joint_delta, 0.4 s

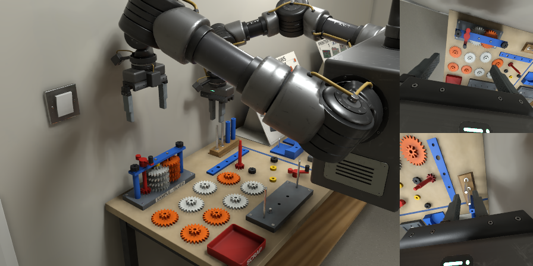R joints 104 8 -121 67 -69 23 -121, 631 -151 946, 0 0 -100, 100 0 0, 27. L joints 117 17 -113 75 -84 29 145, 600 199 1091, 0 0 -100, 0 -100 0, 110. Torso joints 730. Base. Camera -152 867 1487, 59 -69 -42, -77 -64 -2

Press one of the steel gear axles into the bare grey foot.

R481498496495514487501500 L500500500499500500499500 B500500500
